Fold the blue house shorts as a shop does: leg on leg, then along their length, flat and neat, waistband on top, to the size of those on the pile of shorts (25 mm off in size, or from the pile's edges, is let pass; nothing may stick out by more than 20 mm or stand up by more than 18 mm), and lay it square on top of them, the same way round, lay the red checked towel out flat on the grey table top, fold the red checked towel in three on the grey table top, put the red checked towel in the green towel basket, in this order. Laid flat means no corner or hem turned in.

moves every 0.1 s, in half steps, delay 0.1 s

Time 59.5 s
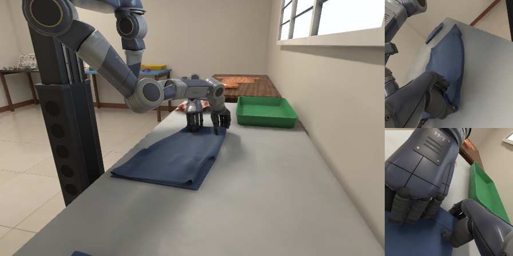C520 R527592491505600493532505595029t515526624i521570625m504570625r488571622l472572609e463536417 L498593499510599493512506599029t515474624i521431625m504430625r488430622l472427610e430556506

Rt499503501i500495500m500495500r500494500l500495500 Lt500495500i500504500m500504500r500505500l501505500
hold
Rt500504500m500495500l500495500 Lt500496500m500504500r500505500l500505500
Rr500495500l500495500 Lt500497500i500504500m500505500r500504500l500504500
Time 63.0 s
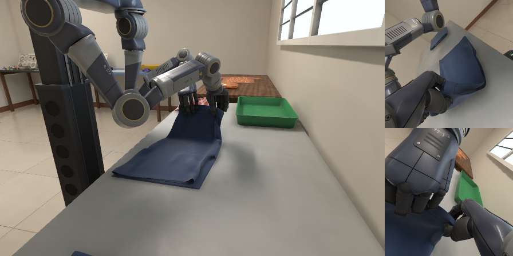C520 R521565470509600501532496595001t517542622i521559625m505558625r488553622l472556609e455543400 L492565479515599498512500599001t515457622i521441625m504441625r488445622l472444610e430556508

Rl500499500 Lr500501499
hold
hold
Lr500501500
R498494494 L496494494
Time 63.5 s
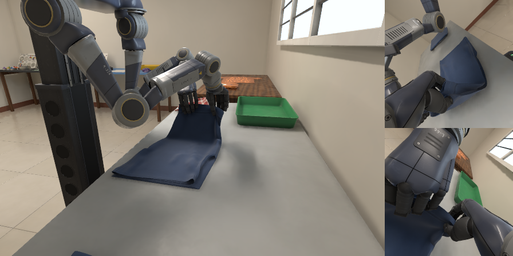C520 R521565470508600501532496595001t516542622i521559625m505558625r488553622l472555609e455543400 L492565479515599498512500599001t515457622i521441625m504441625r488445622l472444610e430556508

R497486484 L495486484502500498500
R495478476502500498500 L495480476
R492474470504500498500 L490476472502500498500
R490474467504500500500 L488472469
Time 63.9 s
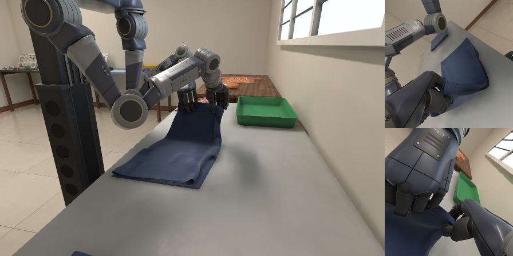C520 R520561466509600502532495595001t516542622i521559625m505558625r488553622l472555609e454544398 L492561474517599499512498599001t515457622i521441625m504441625r488445622l472444610e432556508

R488472465504500498500 L488470465502500498500
R488468463 L488470463
R488468459502500500500 L486468459502500498500
R487466455504500500500 L485468455504500498500
